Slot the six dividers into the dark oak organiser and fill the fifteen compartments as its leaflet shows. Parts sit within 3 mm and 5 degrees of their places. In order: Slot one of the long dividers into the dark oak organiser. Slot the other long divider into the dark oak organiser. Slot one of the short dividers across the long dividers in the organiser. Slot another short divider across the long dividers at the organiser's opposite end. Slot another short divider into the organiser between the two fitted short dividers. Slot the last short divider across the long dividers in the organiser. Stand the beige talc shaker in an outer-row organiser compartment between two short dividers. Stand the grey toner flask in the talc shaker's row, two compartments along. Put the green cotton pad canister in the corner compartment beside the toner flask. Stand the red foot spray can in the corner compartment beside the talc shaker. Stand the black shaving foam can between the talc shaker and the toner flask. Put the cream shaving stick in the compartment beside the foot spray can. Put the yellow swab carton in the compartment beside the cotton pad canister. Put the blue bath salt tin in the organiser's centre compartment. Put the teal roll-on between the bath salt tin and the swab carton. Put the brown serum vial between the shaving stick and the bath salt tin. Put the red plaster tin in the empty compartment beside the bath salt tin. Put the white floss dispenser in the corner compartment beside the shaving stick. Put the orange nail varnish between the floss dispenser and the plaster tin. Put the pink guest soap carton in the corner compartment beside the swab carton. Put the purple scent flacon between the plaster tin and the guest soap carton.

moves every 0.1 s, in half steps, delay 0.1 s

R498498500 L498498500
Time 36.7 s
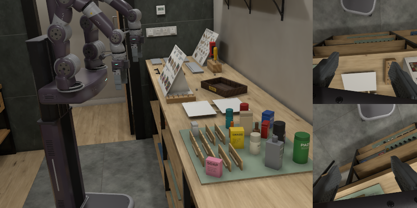C520 R451611631499600500517500599094e401506635 L469594700501600500517500599094e414504725

R498494500 L498494500
R500480500e500482500 L500480500e500482500
R500462500e500464500 L500462500e500464500
R498452500e498454500 L498452500e500454500
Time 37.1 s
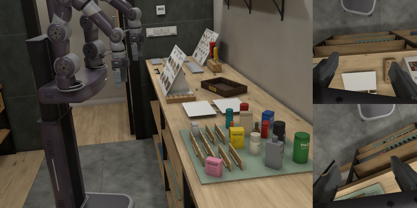C520 R451607631499600500517500599094e401502635 L469590700501600500517500599094e413500725

R498452502e498456500 L498452500e498456500
R498458502e500458500 L498458500e500458500
R498470500e508464499 L498470502e504462498
hold
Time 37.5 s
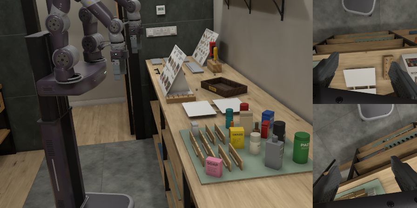C520 R450599631499600500517500599094e401493635 L469581700501600500517500599094e413491725

hold
hold
hold
hold
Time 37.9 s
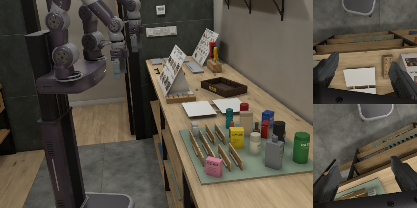C520 R451598631499600500517500599094e401493635 L469581700501600500517500599094e414491725

B500500499
B501502494
B503504484
B505507474
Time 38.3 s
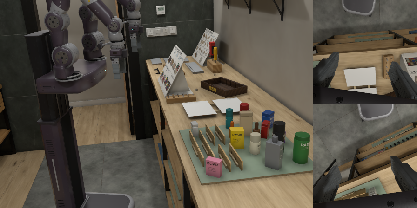C520 R450598630499600500519500598094e401493635 L470581699501600500519500598094e415491725

B506509464
B508511455
B510513446
B511515438
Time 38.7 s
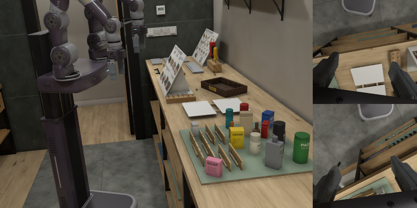C520 R446598626499600500531500595094e398493637 L475581692501600500531500595094e424491724

B512517433
B514518428
B515519422
B515519420
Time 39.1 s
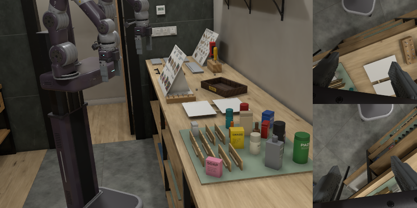C520 R440598620499600501551500586094e395493641 L482581678501600500551500586094e439491721

B515520418
L499498498 B515520418
B515520419
B515520421
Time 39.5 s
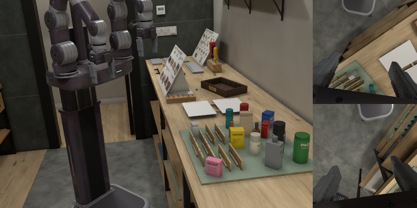C520 R430598615499600501570500571094e392493646 L485581661500600500570500571094e454491713

B514519425
B513517430
B512515436
B511514442
